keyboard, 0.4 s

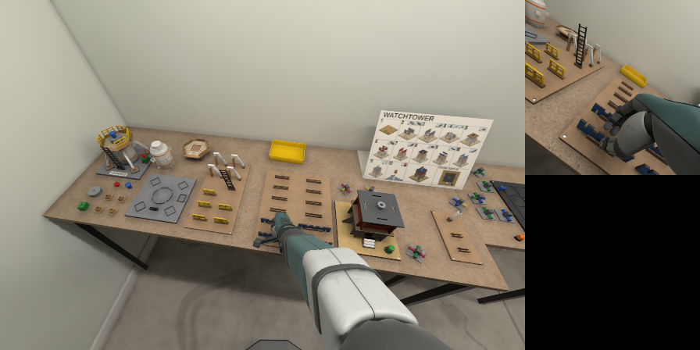R 42 685 308, -19 98 3, 16 0 99, 14, tips 15 32 124, 23 61 126, 6 61 125. Base. Head 91 50. Camera 732, 0 77 64, 100 0 0

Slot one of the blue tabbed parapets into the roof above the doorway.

> a1 f17 x1
